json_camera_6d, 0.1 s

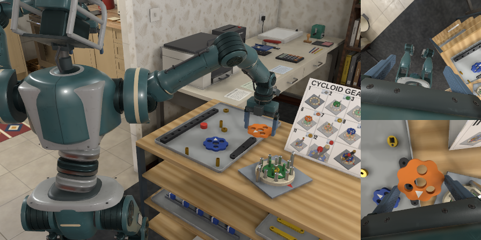R 311 34 1379, 1 88 47, 83 26 -50, 101. L -370 -272 1382, 1 88 47, 100 0 -2, 110. Base. Camera 780, -1 -88 -47
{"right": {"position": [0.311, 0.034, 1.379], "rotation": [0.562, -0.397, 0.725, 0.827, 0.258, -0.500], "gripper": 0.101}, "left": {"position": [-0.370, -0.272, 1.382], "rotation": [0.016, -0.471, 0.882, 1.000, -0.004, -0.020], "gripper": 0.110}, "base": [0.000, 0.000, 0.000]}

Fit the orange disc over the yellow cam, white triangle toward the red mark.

{"right": {"position": [0.322, 0.053, 1.319], "rotation": [0.119, -0.464, 0.878, 0.993, 0.044, -0.111], "gripper": 0.091}, "left": {"position": [-0.370, -0.273, 1.381], "rotation": [0.016, -0.473, 0.881, 1.000, -0.004, -0.020], "gripper": 0.110}, "base": [0.000, 0.000, 0.000]}
